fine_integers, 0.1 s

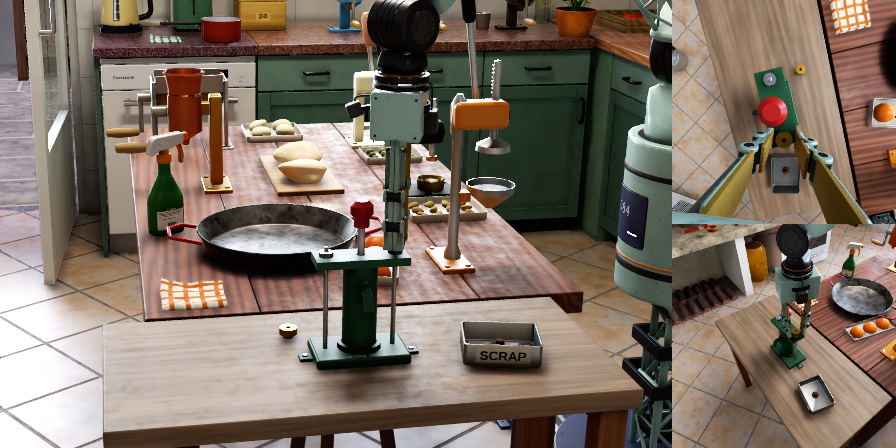R 763 433 979, 0 0 -100, -36 -93 0, 42. Camera 1190 2127 1562, -18 -93 -31, -98 18 1
76271,43339,97949,-30872,5675,-36,4194

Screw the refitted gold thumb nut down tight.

76271,43339,97952,-31384,365,-28,1200
